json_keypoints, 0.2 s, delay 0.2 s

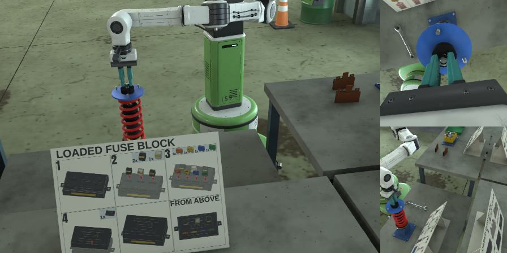R 509 -632 400, 1 0 -100, -22 -98 0, 18. Base. Camera 1956 -812 1079, -82 24 -53, 30 95 -4
{"arm": {"points": [508.6, -632.0, 520.1, 513.6, -613.4, 400.2, 505.4, -650.6, 400.1]}, "base": [0.0, 0.0, 0.000]}

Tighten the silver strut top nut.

{"arm": {"points": [509.2, -632.8, 519.8, 518.3, -627.6, 399.9, 500.7, -637.2, 399.8]}, "base": [-0.1, 0.3, 0.000]}
